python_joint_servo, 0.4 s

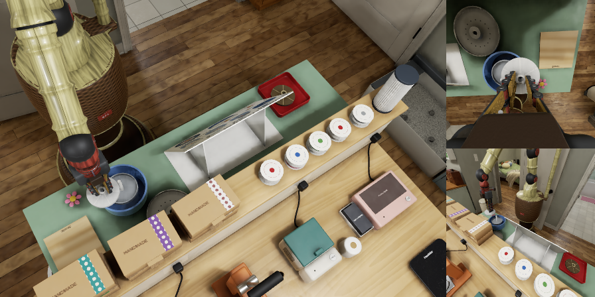R joints 21 8 32 98 0 41 -14, 521 -186 982, 1 -1 -100, -12 -99 1, 22. Torso joints 245. Base. Camera 1018 -250 2114, -29 35 -89, 65 75 8
arm.servo_j([0.363, 0.147, 0.559, 1.702, -0.004, 0.717, -0.241])
arm.gripper.move(0.022)
torso.move(0.245)
base.move(0.000, 0.000, 0.000)

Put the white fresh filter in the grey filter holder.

arm.servo_j([0.275, 0.095, 0.584, 1.772, 0.007, 0.679, -0.163])
arm.gripper.move(0.000)
